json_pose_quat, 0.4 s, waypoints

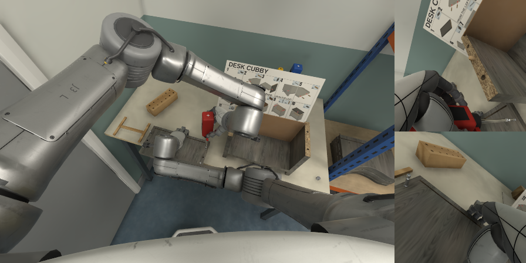R 552 55 806, -3 1 -100, 93 -37 -3, 104, tips 6 -37 116, 25 137 117, 7 137 118, -11 135 116. L 527 -91 981, 4 52 -85, -99 14 4, 36, tips 14 -24 134, 27 -76 136, 7 -75 135, -10 -74 131. Base. Head -5 56. Camera 126 -7 1573, 56 -5 -83, -9 -100 0
{"right": {"position": [0.552, 0.055, 0.806], "rotation": [0.012, -0.828, -0.561, 0.008], "gripper": 0.104, "thumb": [0.006, -0.037, 0.116], "index": [0.025, 0.137, 0.117], "middle": [0.007, 0.137, 0.118], "ring": [-0.011, 0.135, 0.116]}, "left": {"position": [0.527, -0.091, 0.981], "rotation": [0.191, -0.628, 0.730, 0.190], "gripper": 0.036, "thumb": [0.014, -0.024, 0.134], "index": [0.027, -0.076, 0.136], "middle": [0.007, -0.075, 0.135], "ring": [-0.010, -0.074, 0.131]}, "base": [0.000, 0.000, 0.000], "head": [-0.089, 0.976]}

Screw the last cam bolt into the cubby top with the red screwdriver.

{"right": {"position": [0.551, 0.055, 0.803], "rotation": [0.007, -0.828, -0.561, 0.005], "thumb": [0.002, -0.032, 0.119], "index": [0.025, 0.136, 0.118], "middle": [0.007, 0.135, 0.118], "ring": [-0.011, 0.134, 0.117]}, "left": {"position": [0.525, -0.091, 0.972], "rotation": [0.190, -0.626, 0.732, 0.190], "gripper": 0.020, "thumb": [0.030, -0.081, 0.102], "index": [0.022, -0.040, 0.121], "middle": [0.006, -0.060, 0.129], "ring": [-0.009, -0.064, 0.129]}}
